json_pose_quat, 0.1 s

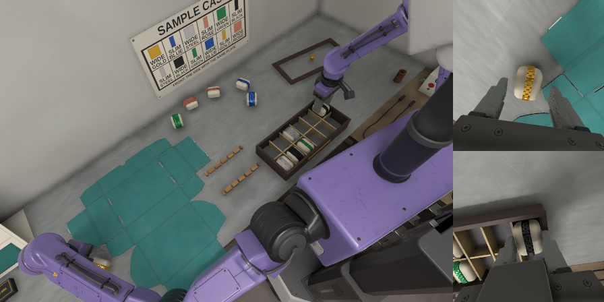R 410 -207 72, 0 0 -100, 19 -98 0, 43. L 299 734 56, 0 0 -100, 74 -68 0, 66. Base. Camera -12 357 846, 48 -17 -86, -48 -87 -10
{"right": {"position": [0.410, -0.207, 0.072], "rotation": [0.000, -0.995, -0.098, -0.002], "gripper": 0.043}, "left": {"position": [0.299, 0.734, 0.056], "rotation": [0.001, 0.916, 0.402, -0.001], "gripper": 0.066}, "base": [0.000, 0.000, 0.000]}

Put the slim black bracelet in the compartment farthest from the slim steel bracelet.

{"right": {"gripper": 0.030}, "left": {"position": [0.298, 0.734, 0.044], "rotation": [0.001, 0.916, 0.401, 0.000]}}
